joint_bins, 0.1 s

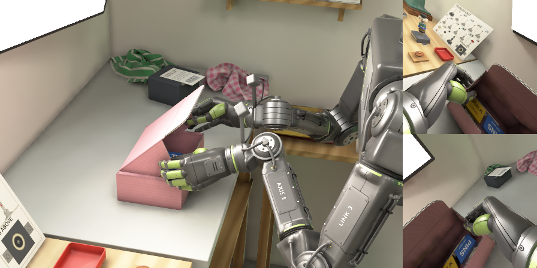R joints 12 20 -43 124 -40 -78 135, 500 -119 112, 85 40 -34, 42 -91 1, 0, tips 17 38 124, 20 54 126, 4 53 124, -13 58 121, -27 51 110. L joints 19 23 -50 125 -33 -83 135, 495 93 113, 80 -46 -39, -50 -87 0, 17, tips 14 -31 124, 20 -65 126, 4 -61 125, -12 -59 121, -21 -57 109. Torso joints 380. Base. Camera 205 1264 856, 16 -86 -48, -98 -20 3

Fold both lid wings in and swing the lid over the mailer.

128 128 128 128 128 128 128 1 127 128 129 128 129 129 128 129 129 128 128 128 128 127 127 130 137 133 138 147 126 116 211 128 138 128 128 116 127 128 114 128 127 120 128 127 121 127 128 128 128 128
